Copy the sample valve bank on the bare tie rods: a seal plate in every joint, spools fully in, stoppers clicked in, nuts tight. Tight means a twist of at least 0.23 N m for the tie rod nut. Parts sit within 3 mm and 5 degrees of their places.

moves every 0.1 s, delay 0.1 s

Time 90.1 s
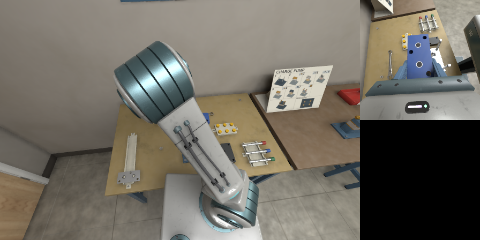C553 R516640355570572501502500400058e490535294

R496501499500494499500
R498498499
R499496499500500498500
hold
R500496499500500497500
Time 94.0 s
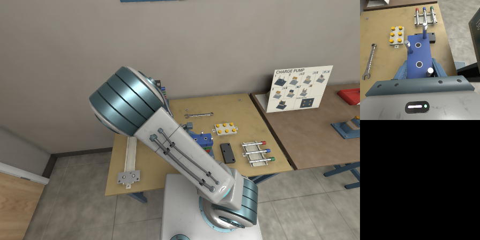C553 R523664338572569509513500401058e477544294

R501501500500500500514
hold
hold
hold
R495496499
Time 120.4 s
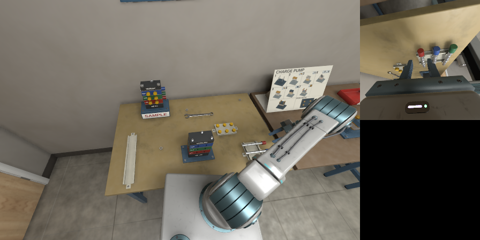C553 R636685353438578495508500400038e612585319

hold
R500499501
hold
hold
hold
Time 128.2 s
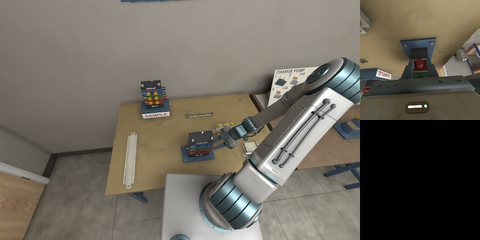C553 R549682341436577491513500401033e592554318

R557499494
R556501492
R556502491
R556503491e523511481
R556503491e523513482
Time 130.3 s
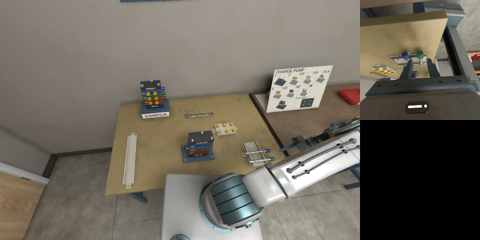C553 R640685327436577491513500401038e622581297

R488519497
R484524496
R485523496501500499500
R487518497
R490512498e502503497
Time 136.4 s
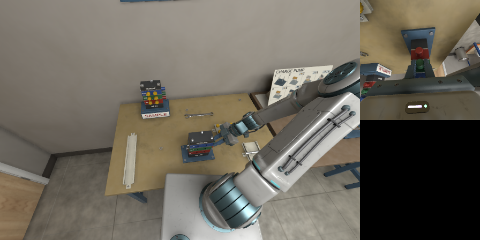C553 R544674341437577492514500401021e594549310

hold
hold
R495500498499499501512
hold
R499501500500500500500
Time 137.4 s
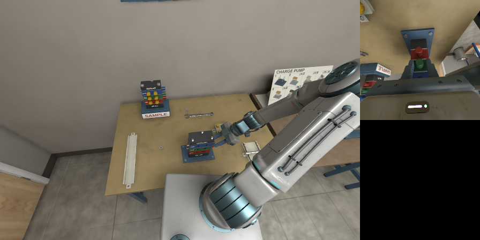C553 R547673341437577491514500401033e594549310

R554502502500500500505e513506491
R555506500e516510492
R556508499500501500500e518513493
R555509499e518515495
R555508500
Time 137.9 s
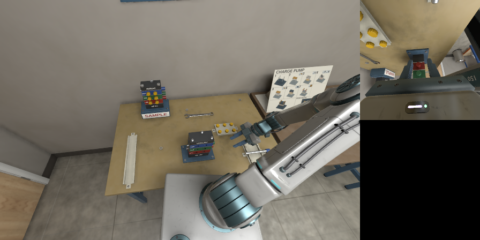C553 R575675341437577491513500401038e601552305

R555509499500500500500
R555509499
R554509499
R554508500
R555508499
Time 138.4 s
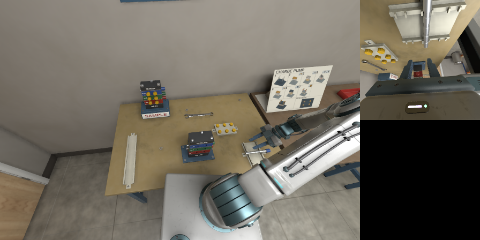C553 R603680341436577491514500401038e610562302

R555508500
R553509499
R548508500500501500500
R542507499
R533505499
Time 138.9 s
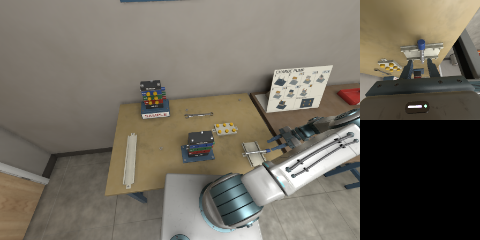C553 R630684341436576492513500401038e619577302

R523504500
R513502500
R506501500
hold
hold
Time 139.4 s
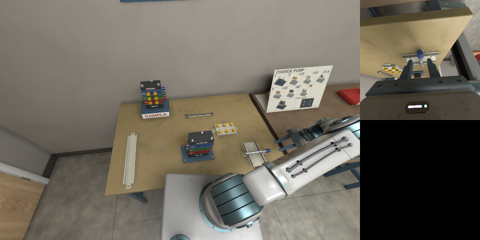C553 R639685340436576492513500401038e622586302

hold
R494509499
R488519497
R484524496500499499500e499503504
R484523496e499503504
R486518498e499502503
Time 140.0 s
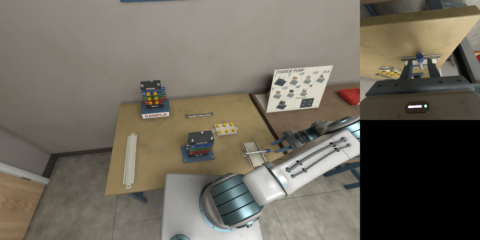C553 R635691339437577491513500401038e622587302

R490513498
R495506499
hold
R500500500
R500500500500500500462
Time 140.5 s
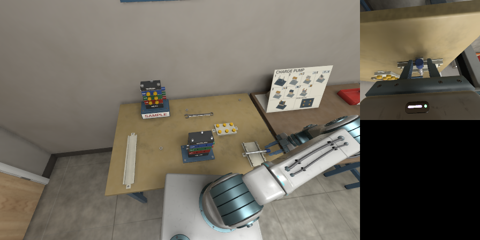C553 R630697339437577491514500401038e622588303

hold
hold
hold
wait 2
R500488500
R497476500
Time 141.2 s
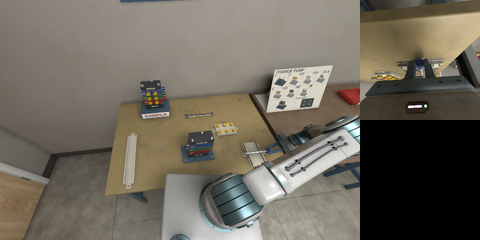C553 R630697339437577491513500401021e622588303

R481469502
R463471505500500501500
R452474507
R449476507
R448477507
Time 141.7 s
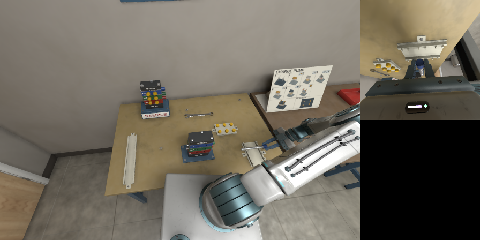C553 R618685340437578492513500401021e616572302

R448477506
R450478506500500502500
R452479506e478475503
R458481506
R465484505
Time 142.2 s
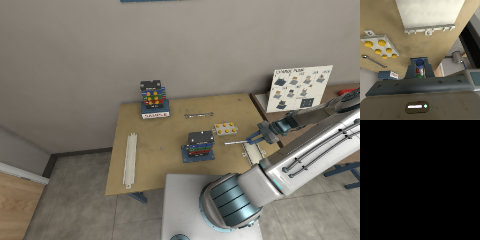C553 R592673344437577492513500401021e606556303

R474488503
R482492502
R491496501
hold
hold
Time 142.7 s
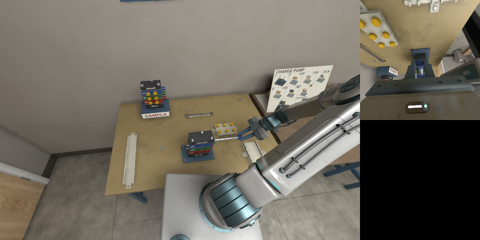C553 R580668345437577492513500401021e600550303

R500499500
hold
hold
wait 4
R495493499
R490488499499500500500
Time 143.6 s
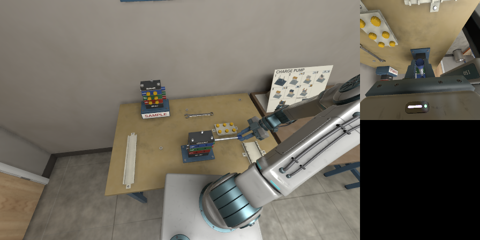C553 R580668345436577492513500401021e599550303

R487489498
R488495499
R490498499
R491499499
hold
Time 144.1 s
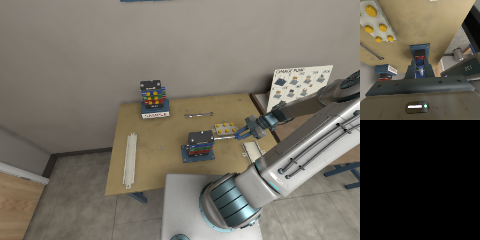C553 R574664345437577491513499401021e596546302

hold
hold
hold
hold
R488499498
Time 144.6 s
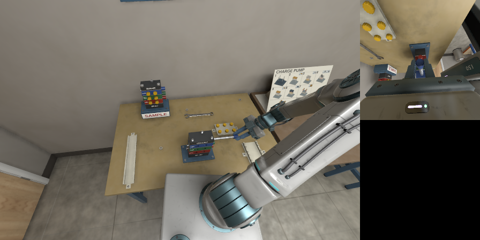C553 R573664345437577491513499401021e596546303

R475499496
R464499495
R460499495
R459500494
R459500494
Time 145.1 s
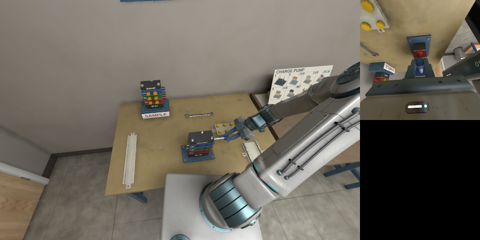C553 R558664343437577491513499401021e592543303

R465499494
R471499495
R480499496
R487499497
R494499498
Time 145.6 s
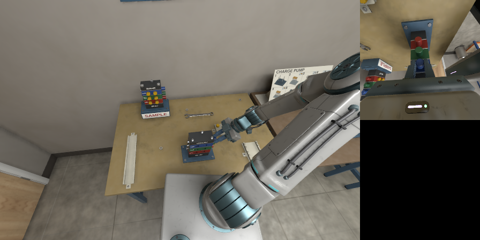C553 R544664341437577492513500401021e588541305

hold
R495500498
hold
R495500498500500501512
hold
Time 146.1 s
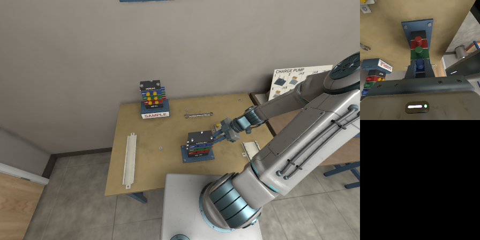C553 R543664341437577492513500401022e587541305

R498501500500500500500
hold
R500500500
R509497501
R522493504
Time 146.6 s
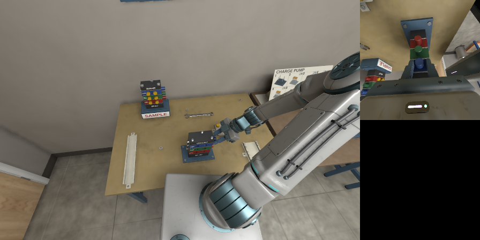C553 R543664340437577492513500401033e587541305

R534489513
R539486522e502500499
R538484531e502503505
R535484537e503506509
R533484539e504509510
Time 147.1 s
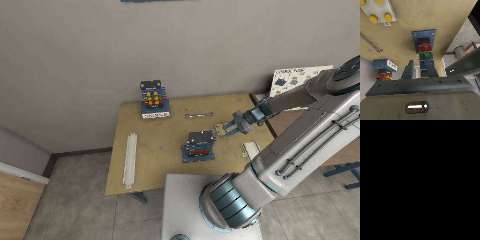C553 R560658351437577492513500401033e589541304

R532483538e506511511
R532483538e507512512
R532483538e507515514
R532484539501500500500e507517516
R531483538
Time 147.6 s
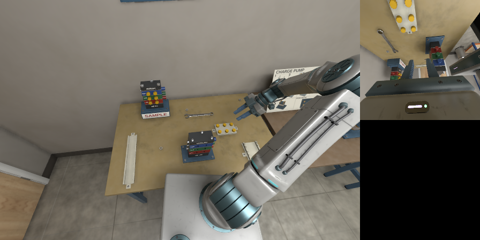C553 R577649370437577491513499401033e591547310

R531484537
R530485535
R526487531
R521489525
R515492518500500500500
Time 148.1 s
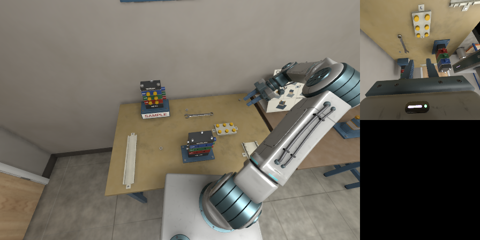C553 R592642388437577492513500401033e595558319

R511495512
R505497507
hold
hold
hold
hold
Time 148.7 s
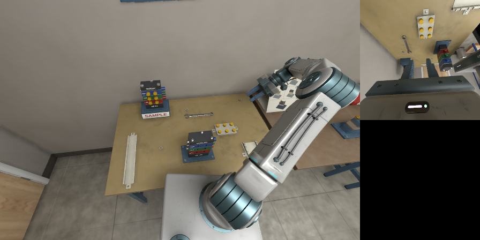C553 R596640393437577492513500401033e596563323

hold
hold
R501500501
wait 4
B497500507
B493500519
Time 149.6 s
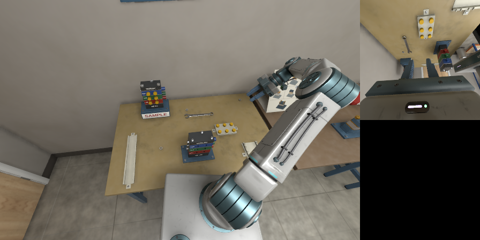C553 R596640393437577492513500401033e596564323

R499500499 B487500536
B482499552
R498500500 B478499565
R498499500 B475498576
B472497584
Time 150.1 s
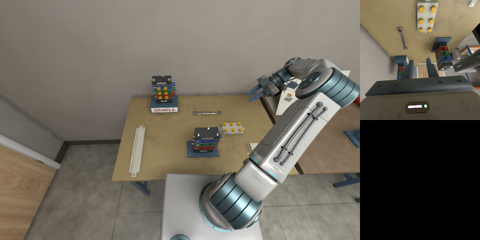C553 R596640393437577492513500401033e596564323

B470497590
B470497590
R500500500 B470496587
B472496583
R500500500 B474497575
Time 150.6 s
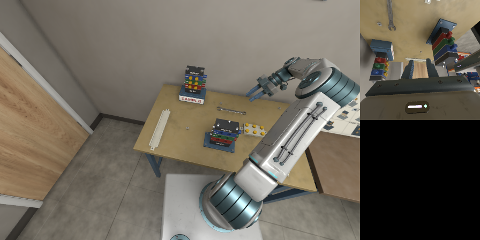C553 R595640393437577492513500401033e596563323

B478497562
R502500500 B481498549
B486498536
R501500500 B492498520
R502500500 B495498505
